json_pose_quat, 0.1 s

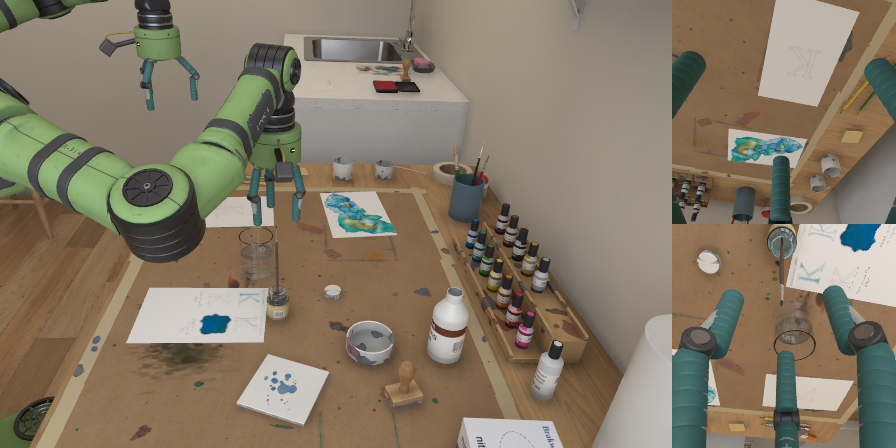R 383 -421 214, 0 0 -100, -100 2 0, 58. L 441 -30 293, 0 0 -100, 0 100 0, 102. Camera -114 -975 622, 66 56 -50, 67 -74 4
{"right": {"position": [0.383, -0.421, 0.214], "rotation": [0.001, 0.699, -0.715, -0.001], "gripper": 0.058}, "left": {"position": [0.441, -0.030, 0.293], "rotation": [0.000, -0.001, 1.000, 0.000], "gripper": 0.102}}

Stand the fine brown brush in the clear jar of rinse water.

{"right": {"position": [0.384, -0.422, 0.210]}}
